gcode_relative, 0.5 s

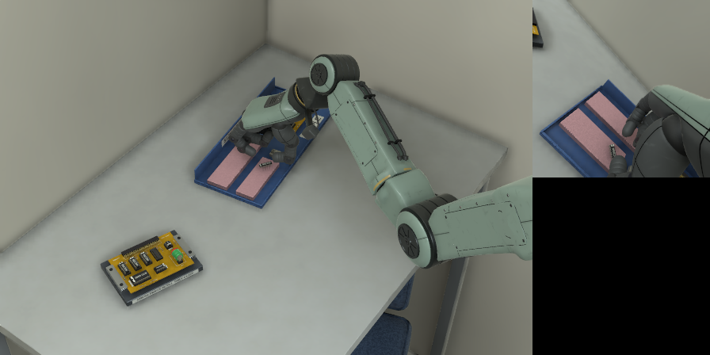R 725 -199 35, 2 -4 -100, 94 33 1, 18, tips 22 30 128, 23 83 130, 8 52 90, -13 48 79. Base. Camera -57 782 1193, 45 -56 -69, -78 -63 1

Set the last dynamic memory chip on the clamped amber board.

G91 G1 X-0.2 Y1.0 Z-2.7 A1.2 B0.8 C22.4 S18.0
